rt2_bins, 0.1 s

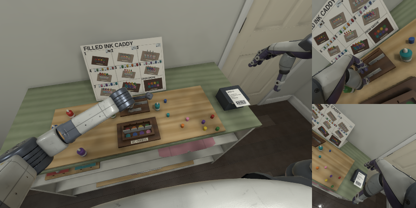R 386 -432 1146, 0 0 -100, 100 0 0, 96, tips 15 -12 123, 21 106 124, 4 106 125, -13 107 122, -28 104 102. L 564 20 859, 0 0 -100, -100 -1 0, 19, tips 15 -30 125, 24 -64 126, 6 -64 126, -10 -40 66, -22 -40 59. Base. Camera 122 -16 1448, 59 -13 -80, -22 -98 0

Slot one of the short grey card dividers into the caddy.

0 128 128 128 128 128 128 0 128 128 128 128 128 128 128 128 128 128 128 128 128 128 128 128 128 124 127 128 127 204 128 128 128 128 128 128 128 128 128 128 128 128 128 128 128 128 128 128
